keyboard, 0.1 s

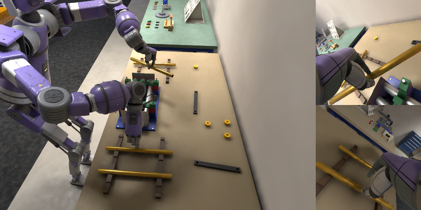R -83 697 522, 0 100 0, -8 0 -100, 18, tips 15 24 124, 15 70 125, 6 44 74, -10 40 66. L -39 616 986, 0 100 0, -60 0 -80, 6, tips 15 -31 125, 16 -59 126, 7 -44 65, -10 -41 57. Base. Camera 784, 0 68 73, 100 0 0

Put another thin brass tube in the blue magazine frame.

R> x1 L> f1 s21 e7 x6
